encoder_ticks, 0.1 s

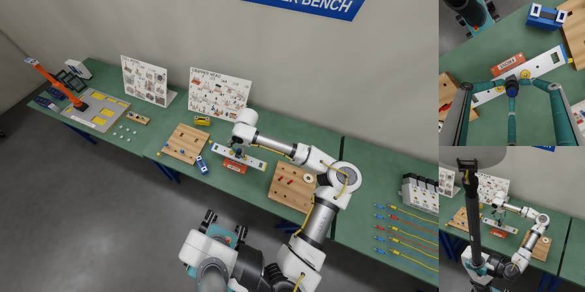R joints 110 14 -92 104 104 -88 57, 520 87 156, 0 0 -100, 85 53 0, 35, tips 0 -24 200, 21 12 199, -21 12 199. Torso joints 288. Base. Camera 114 22 974, 43 19 -88, 41 -91 0
3295,2211,1004,3236,3231,1043,2700,35,0,-24,200,21,12,199,-21,12,199,288,0,0,2048

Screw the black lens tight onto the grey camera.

3264,2214,1032,3238,3207,1018,2326,35,0,-24,200,21,11,199,-20,12,199,290,0,0,2048
